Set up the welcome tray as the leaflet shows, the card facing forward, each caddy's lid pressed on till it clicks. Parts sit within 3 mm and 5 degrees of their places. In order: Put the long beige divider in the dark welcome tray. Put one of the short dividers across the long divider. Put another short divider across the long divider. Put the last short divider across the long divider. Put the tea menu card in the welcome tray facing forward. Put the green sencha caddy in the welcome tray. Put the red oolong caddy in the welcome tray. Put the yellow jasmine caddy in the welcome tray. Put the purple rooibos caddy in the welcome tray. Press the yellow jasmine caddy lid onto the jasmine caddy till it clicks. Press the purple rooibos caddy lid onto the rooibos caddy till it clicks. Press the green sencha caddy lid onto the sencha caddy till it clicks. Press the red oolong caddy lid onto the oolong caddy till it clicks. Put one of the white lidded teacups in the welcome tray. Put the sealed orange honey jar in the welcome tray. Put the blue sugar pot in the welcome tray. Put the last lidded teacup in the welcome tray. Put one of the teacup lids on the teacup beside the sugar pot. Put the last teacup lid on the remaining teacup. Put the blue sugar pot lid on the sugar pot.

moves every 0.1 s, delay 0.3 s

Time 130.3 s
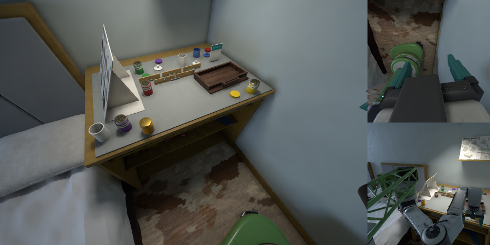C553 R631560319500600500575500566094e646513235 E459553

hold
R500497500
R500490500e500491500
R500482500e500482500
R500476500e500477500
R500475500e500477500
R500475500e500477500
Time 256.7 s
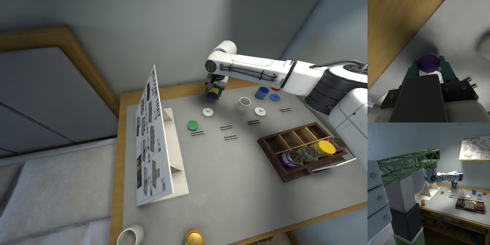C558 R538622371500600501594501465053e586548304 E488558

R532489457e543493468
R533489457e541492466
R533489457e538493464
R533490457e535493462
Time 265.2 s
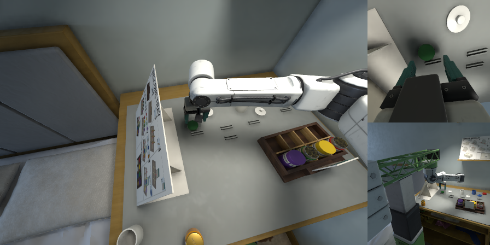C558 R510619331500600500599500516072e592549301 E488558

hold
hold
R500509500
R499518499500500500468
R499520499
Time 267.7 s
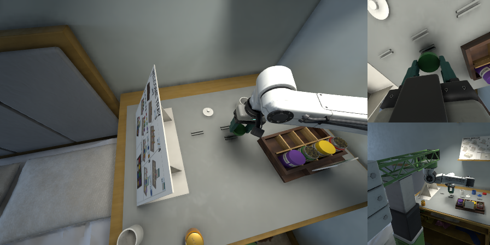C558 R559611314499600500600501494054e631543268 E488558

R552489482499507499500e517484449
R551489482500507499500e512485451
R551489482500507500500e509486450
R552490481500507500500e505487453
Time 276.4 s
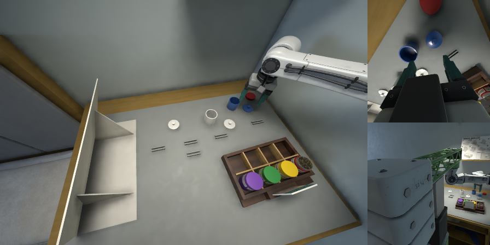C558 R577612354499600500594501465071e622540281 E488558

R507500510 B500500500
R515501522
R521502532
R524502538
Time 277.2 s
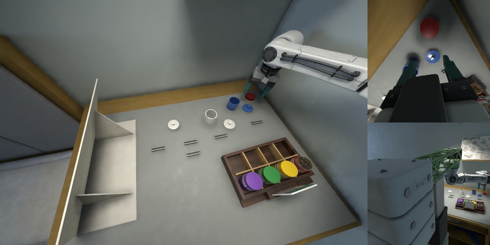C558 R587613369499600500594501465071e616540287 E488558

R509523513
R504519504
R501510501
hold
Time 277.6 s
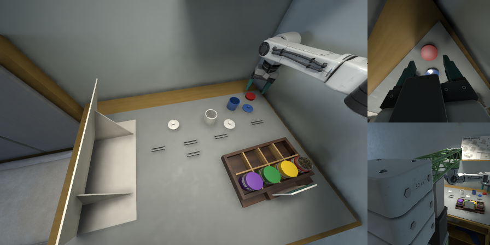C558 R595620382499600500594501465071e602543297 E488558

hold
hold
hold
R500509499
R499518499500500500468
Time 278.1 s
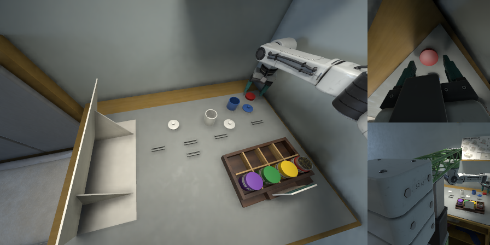C558 R595624382499600500594501465071e599546298 E488558

R498520499
R499516500
R500509500
hold
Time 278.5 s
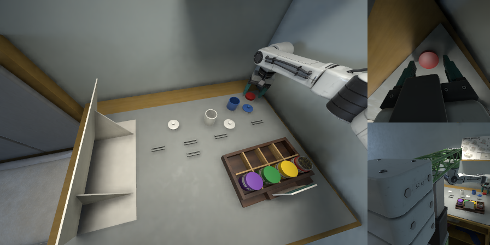C558 R595629382499600500594501465071e597548298 E488558

hold
hold
R499488498
R497476495
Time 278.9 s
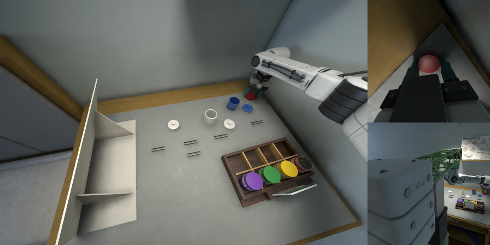C558 R595632382499600500594501465054e595551299 E488558

R490467486e531480486
R481466476e537477480
R476471466
R473478463
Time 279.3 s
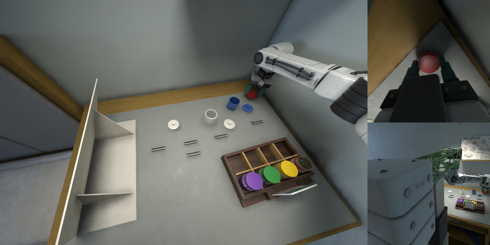C558 R594626380500600501594501465054e599549297 E488558

R473484463
R475489466
R482499475
R489507486
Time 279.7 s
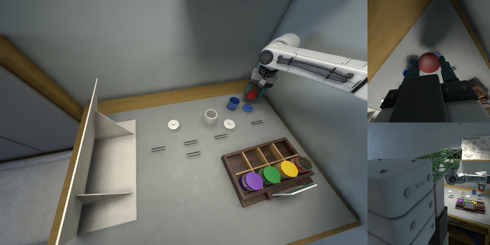C558 R584614366500600501594500465054e614541288 E488558

R495507494e500501500
R498502498
hold
hold
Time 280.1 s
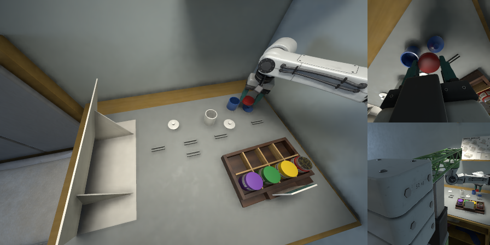C558 R577615357500600500594501465054e620542283 E488558

B499500500
B493501500
B482504500
B471506500
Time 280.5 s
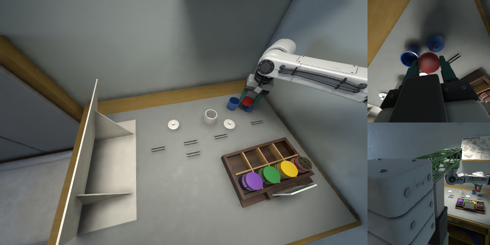C558 R577615357499600500594501465054e620541283 E488558

B460508500
B451510500
B445512500
B442512500
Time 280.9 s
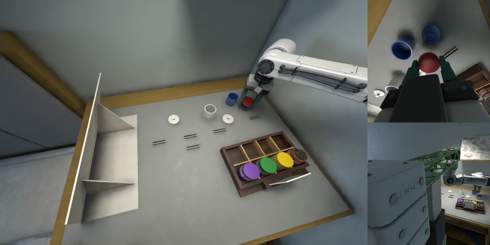C558 R577615357499600500594501465054e619541285 E488558

B441512500
B443512500
B449511500
B457509500
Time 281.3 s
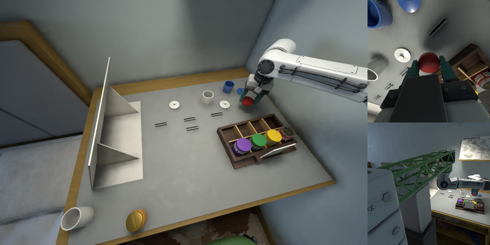C558 R577615357499600500594501465054e619541286 E488558

B467507500
B478504500
hold
hold
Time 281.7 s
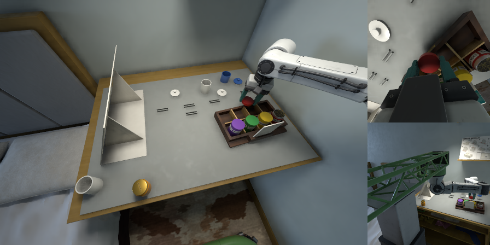C558 R577615357499600500594501465054e620542285 E488558

hold
hold
hold
hold
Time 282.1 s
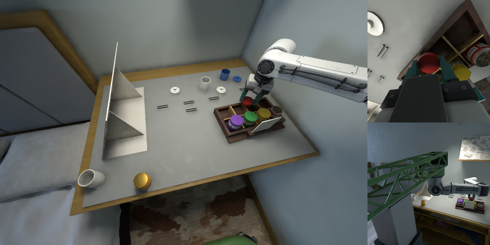C558 R577615357499600500594501465054e620541283 E488558

R506489497 B500500500
R514479493
R527477487
R538483482
R545485480e524489469
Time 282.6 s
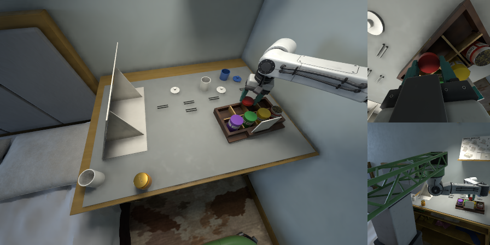C558 R578613356500600500594500465054e620541282 E488558

R544489480e521489471
R541497481e517494474
R535504483e513499478
R521511490
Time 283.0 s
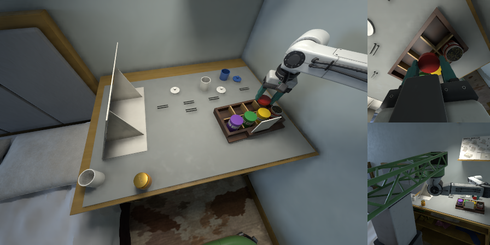C558 R593605350499600501594501465054e630536272 E488558

R508515496
R502511499
hold
hold
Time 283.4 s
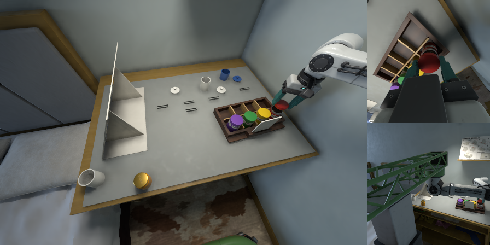C558 R607606344499600500594501465054e635535263 E488558

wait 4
R499503500
R498506501
R499507501
R500507500
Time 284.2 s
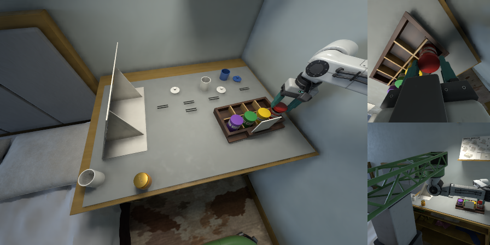C558 R608609343499600500594501465054e635537262 E488558

R500507500
R500507500
R500506500
R500506499
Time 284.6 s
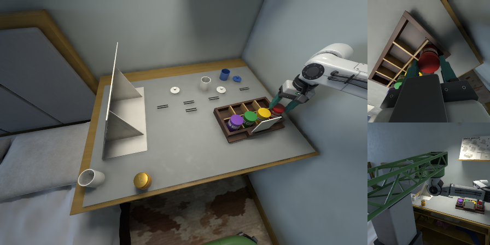C558 R607612344499600500594501465054e635539263 E488558

R500506499
R500509499
hold
R500507500
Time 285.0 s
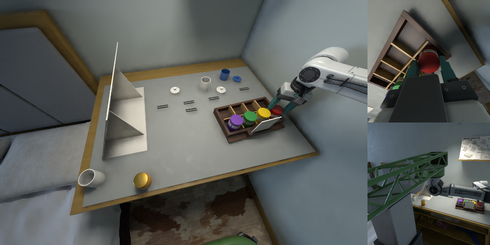C558 R607614344499600500594501465054e635540263 E488558

R500503500
R500498499
R500495499
R500494500
R500496500
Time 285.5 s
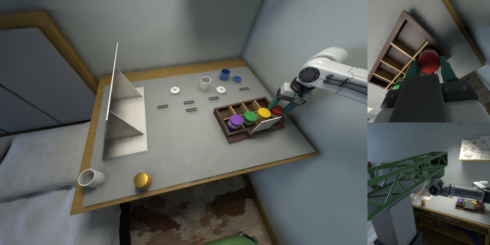C558 R607614344499600500594501465054e634541263 E488558

hold
hold
hold
R501501500
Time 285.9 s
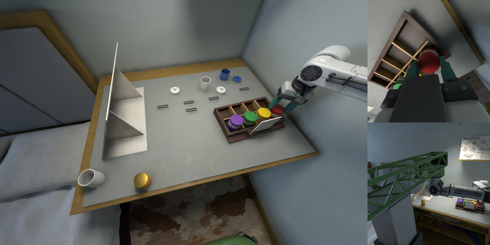C558 R607613343499600500594501465054e635540263 E488558

R501502499
R501503499
R500503499500500500510
R500502500500500500508
R500500500
hold
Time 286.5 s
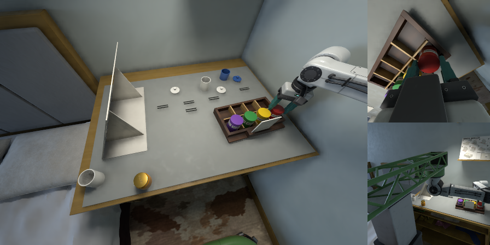C558 R608614343499600500594501465054e635540263 E488558

hold
hold
hold
hold
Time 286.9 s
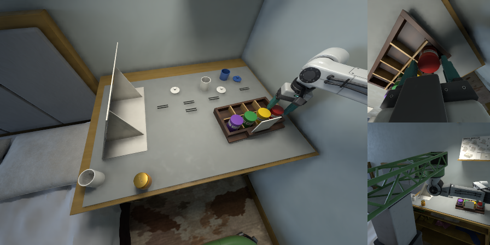C558 R608614343499600500594501465062e635541263 E488558

R499484499e502488500
R497469498e504478498
R487459492
R476458486500500500512
R466464479
R458474475
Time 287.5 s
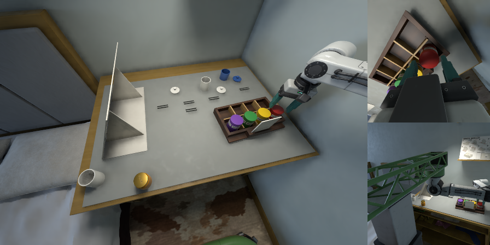C558 R607608343500600500594500465062e636536262 E488558

R454482474e500487501
R452486473e499489505
R450490473e496495509
R449494473e494498513
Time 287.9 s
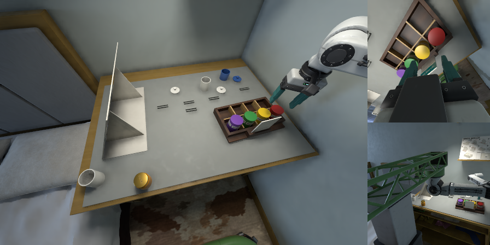C558 R594593335500600501594500465068e637529260 E488558

R449496474e490496518
R450497475
R449497475
R448496475
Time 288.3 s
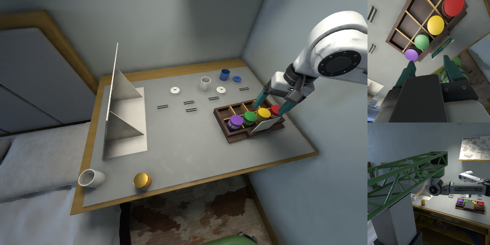C558 R573589323500600501594500465074e636526263 E488558

R448497476
R449497477e471499535
R449497478e468497536
R448497478e463497537
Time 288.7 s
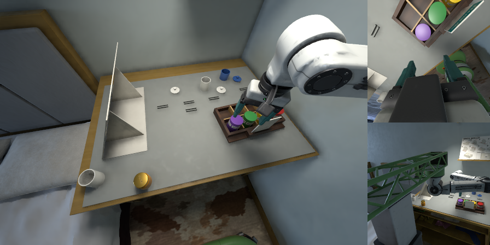C558 R551587312500600501594500465074e629525274 E488558

R447497478e458497537
R447497479
R447496480
R447497481
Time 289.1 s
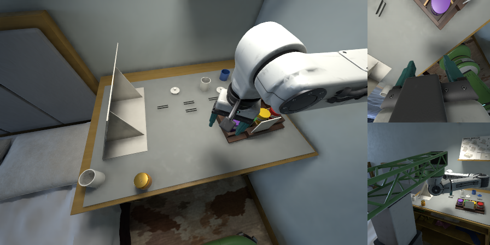C558 R529586302500600501594500465074e614525290 E488558

R447498481
R447497481
R447496482e441498517
R447497483e441495512
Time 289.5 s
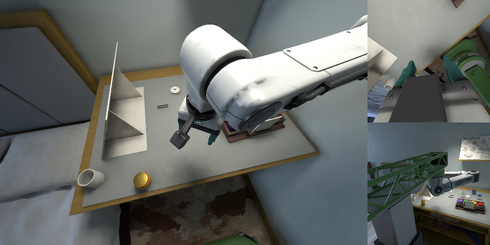C558 R506584293500600500594500465074e591523304 E488558

R446497484
R446497484
R446495484
R446497485e443497495
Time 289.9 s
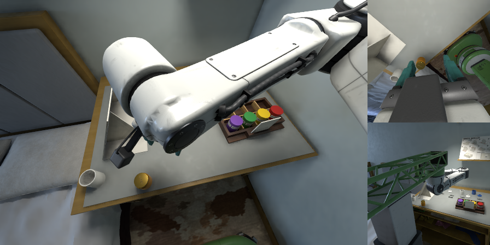C558 R483584285500600500594500465074e565523311 E488558

R445498486
R445499487
R445502487
R446504488e450503482
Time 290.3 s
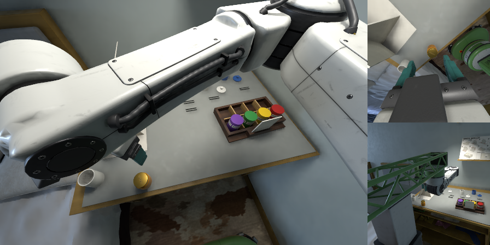C558 R460582277500600500594500465074e539522311 E488558

R447510489e452503479
R449517490
R455528492
R465537494
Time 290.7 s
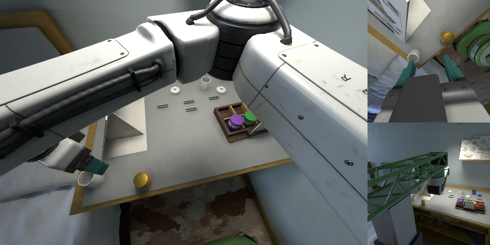C558 R436583271500600500594500465074e516523304 E488558

R480546498e484525487
R492548500e492525492
R499539501e500521497
R501528501e502516499
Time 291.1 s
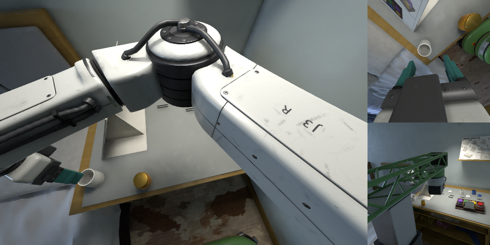C558 R417593267500600500594500465074e498529294 E488558

R501513502
R501504501
hold
hold
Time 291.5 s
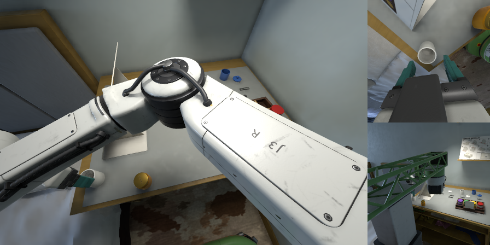C558 R414610267500600500594500465074e496539291 E488558

R499512501
R498523501500500500468
R498526501
R499521501
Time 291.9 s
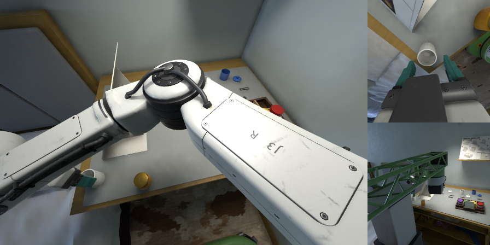C558 R415612267499600500594501465074e496539291 E488558

R500512500
R501504499
hold
hold
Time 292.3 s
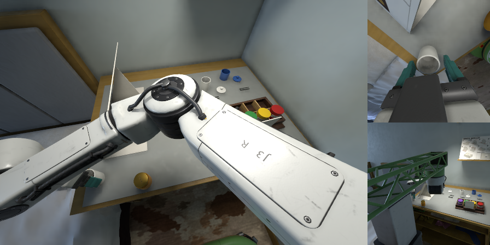C558 R414621268500600500594500465071e496546289 E488558

R500500500
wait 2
R503486500e503489505
R509472501e508481511
R522465503e520479519
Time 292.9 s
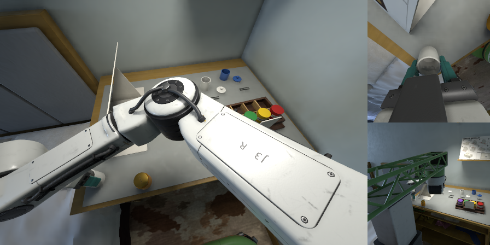C558 R414622268500600500594500465055e496546289 E488558

R536467503e533482525
R547473505e541484527
R552482506e545490525
R554489508e547493522
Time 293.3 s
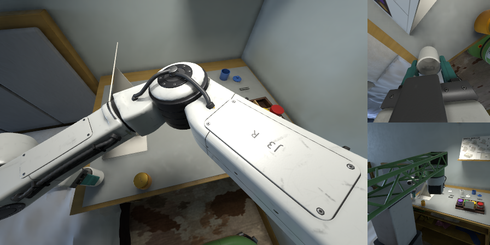C558 R418613268499600500594501465055e500540294 E488558

R555493509e549496519
R555495510e550495516
R555496511e552495513
R554496513e555496510
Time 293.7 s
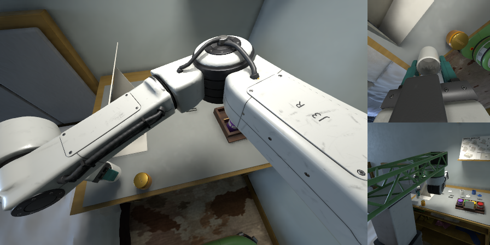C558 R440605271499600501594501465055e519535305 E488558

R554497514e555496506
R554497515e558492503
R553496516
R552496518
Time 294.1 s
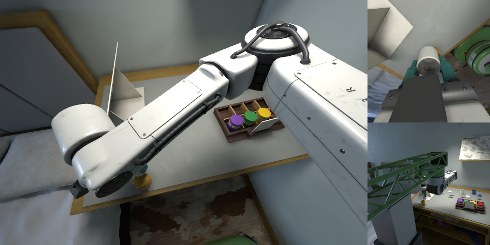C558 R463603276499600500594501465055e541533311 E488558

R552496519e558493490
R552496521e559489486
R551496522e557489482
R550497523e556489479
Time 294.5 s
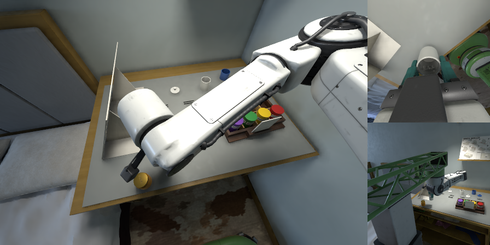C558 R486601284499600500594501465055e567531311 E488558

R549496524e553488475
R549496526e549490472
R548496527e544488471
R547496528
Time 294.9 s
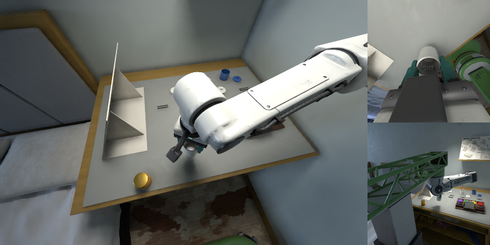C558 R508600293499600500594501465055e592527304 E488558

R547496529
R546497530
R545495532e523491476
R544496533e517491480
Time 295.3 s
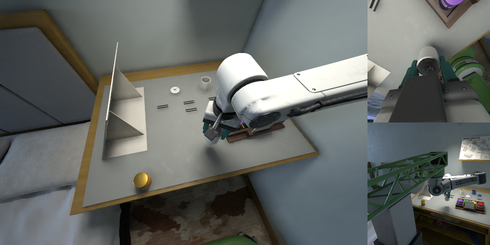C558 R528599305499600500594501465055e612522292 E488558

R543496534e514494483
R542496535e510496487
R542495536e508497490
R541496537e504500495
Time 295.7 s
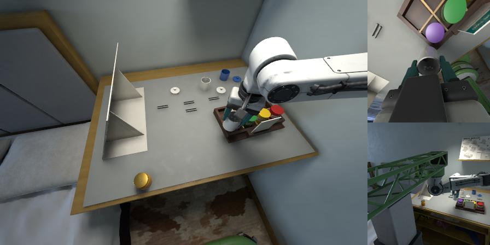C558 R548597319499600500594501465055e623519281 E488558

R540497537e501501499
R539500538e497503504
R537505538e495506507
R532515534e494514509
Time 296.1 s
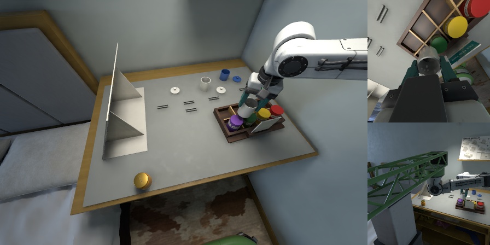C558 R566596335499600500594501465055e626518276 E488558

R525523527e493517510
R514525516
R505521506
R500512501
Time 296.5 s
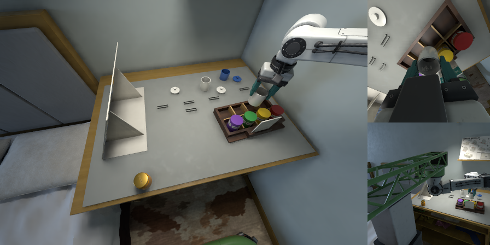C558 R581599351499600500594501465055e625521279 E488558

hold
hold
hold
hold
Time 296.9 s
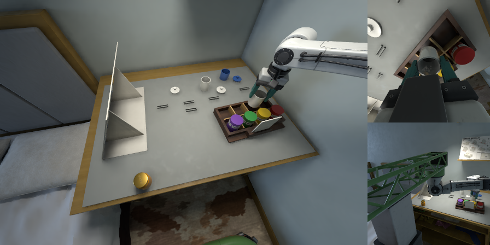C558 R585607355500600500594500465055e623527281 E488558

R500509499
R500518499
R500522499
R500521499e497511503
R500517499
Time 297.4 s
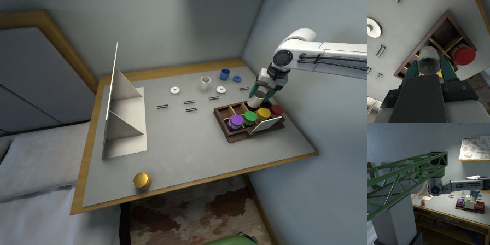C558 R585608355500600500594500465055e623528281 E488558

R499512500500500500510
R500507500500500500508
hold
hold
